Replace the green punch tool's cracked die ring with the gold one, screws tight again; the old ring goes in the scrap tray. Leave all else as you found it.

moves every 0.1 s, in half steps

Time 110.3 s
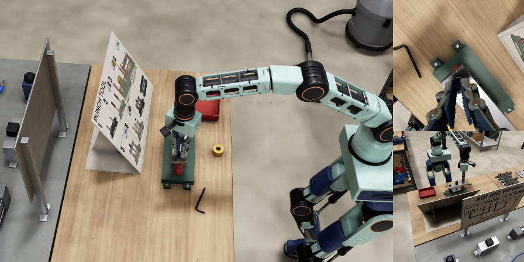C551 R514842508500600500407500536011e601760511

R500500500500398500500
R500500500500396500500
R500500500500396500500
R500500500498396500500
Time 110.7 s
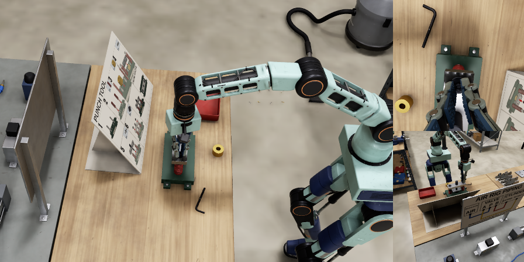C551 R514842508500600501409500459011e601760515

R502500500498398500500
R502500500500398500500
R502500500500396500500
R502500500500396500500
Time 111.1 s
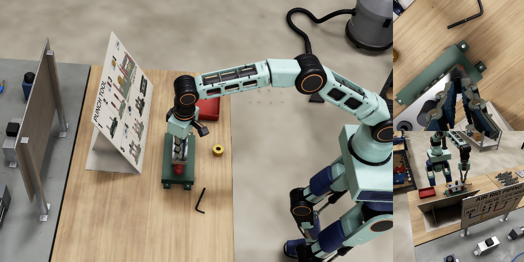C551 R514842508500600500463500407011e600760519

R502500500500398500500
R502500500500398500500
R502500500500398500500
R502500500500398500500
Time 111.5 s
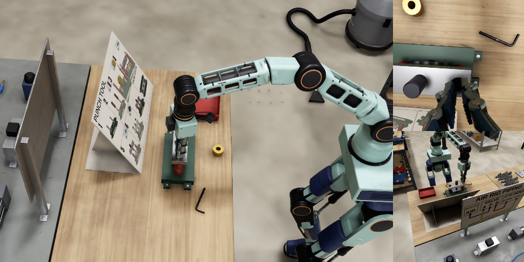C551 R514842508500600500538500408011e600760522

R502500500500398500500
R502500500500396500500
R502500500500396500500e493510519
R502500500500398500500
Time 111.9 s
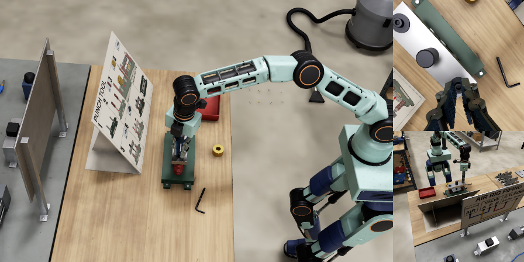C551 R513842508500600500592500461011e599762525

R502500500500398500500
R502500500500396500500
R502500500500396500500
R502500500500396500500
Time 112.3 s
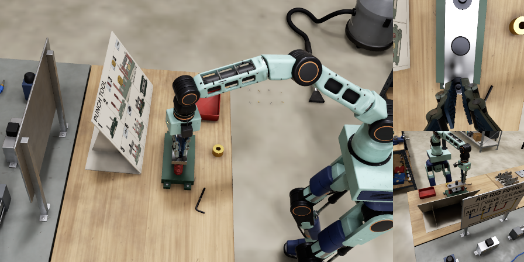C551 R514841507500600500593500537011e599763529

R502500500500396500500
R502500500500404500500
R500498500500440500500
R500496500
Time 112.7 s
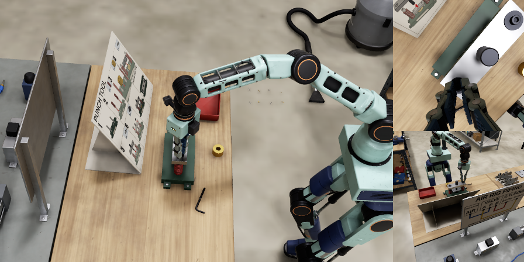C551 R514841507500600500559500581011e598764531

R500494500
R500494498
R500496498500500500500
hold
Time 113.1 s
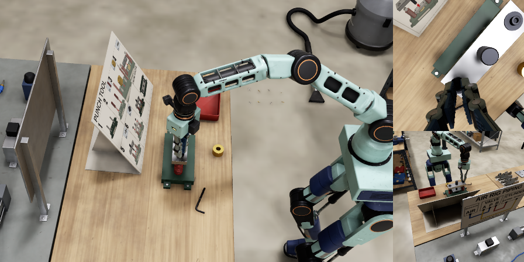C551 R514840507500600500559500581011e598764530

hold
R500488500
R501478496
R503480479
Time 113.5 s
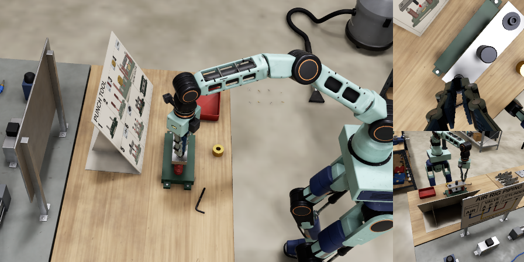C551 R514837506500600500559500581011e599764530

R504490461500498500500
R506498438500494500500
R507504420500492500500
R508522414500492500500
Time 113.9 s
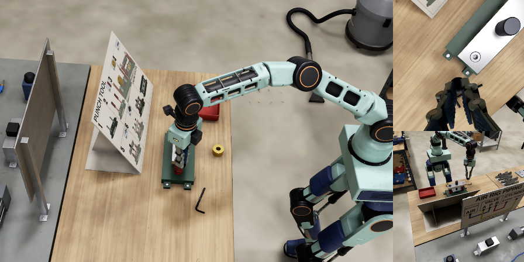C551 R515837492500600500556500583011e598764523

R507544422500490500500
R502570453500490500500e486526488
R501586480500490500500e485530505
R499584496498492500500
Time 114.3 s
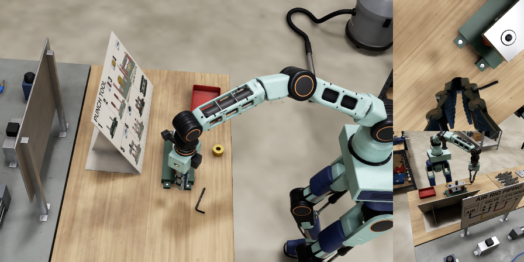C551 R516853483500600501549499587011e595770519

R500570500498494502500
R500550500
R500534500
R500518500
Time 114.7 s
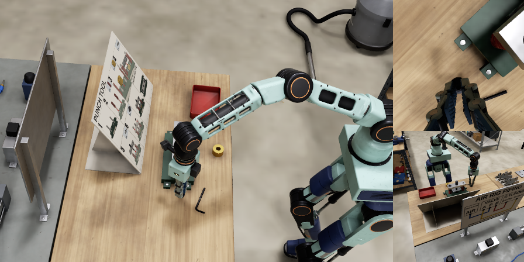C551 R516863483499600500548500588011e593773520

hold
hold
hold
R498514500500498500500
R498528498500496500500
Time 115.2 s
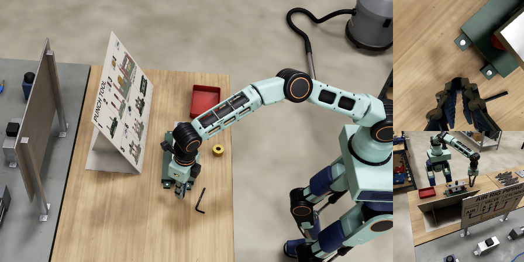C551 R516864483499600500547500588011e593774520

R498530498
R500520500
R500510502
hold
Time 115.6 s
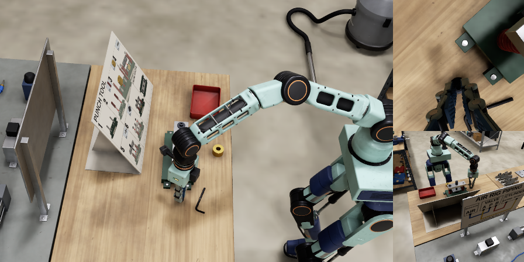C551 R515869483499600500546500589011e592776520

hold
hold
R500502500500500500517
hold
hold
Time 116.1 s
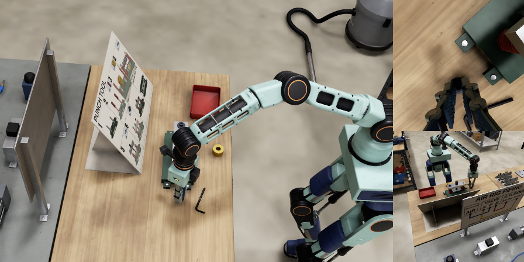C551 R515869483499600500546500589017e592776520

hold
hold
hold
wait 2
R500476500
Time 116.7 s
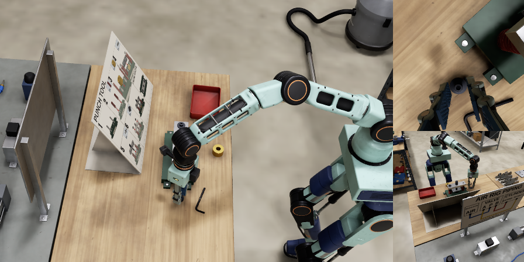C551 R515869483499600500546500589028e592776520

R500448500500504500500
R500424500500524502500
R500414500498548502500
R502416500498576500500
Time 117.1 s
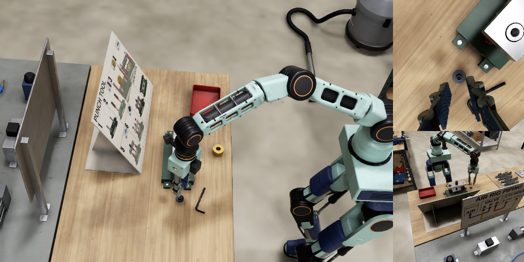C551 R515854483498600500562501579028e595769520

R500424500496598501500
R500434500496606501500
R501438506496608501500
R499446516496610501500
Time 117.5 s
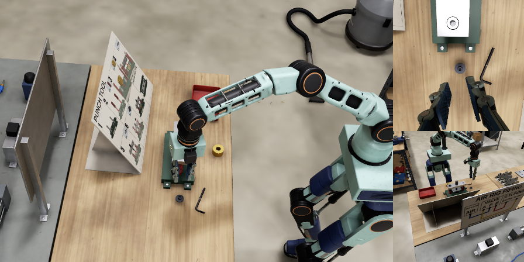C551 R515839483496600499599504514028e599762517

R498452527496612501500
R498464537496612499500
R499474545496610499500e510486509
R498484549498610498500e510488513
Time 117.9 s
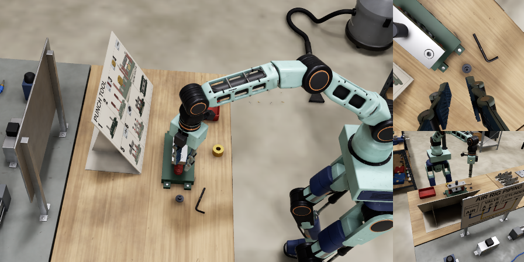C551 R515831491495600499577503436028e603757517

R498492551498612500500
R498496547496610501500
R498498547496608501500
R498500551496610501500
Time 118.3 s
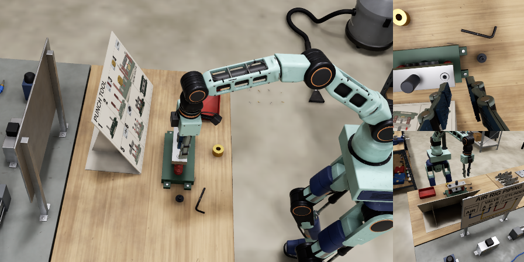C551 R515830502495600501504501400028e605754519

R498502551498610500500
R498500551498610500500
R496500551496610501500
R497498553496610501500
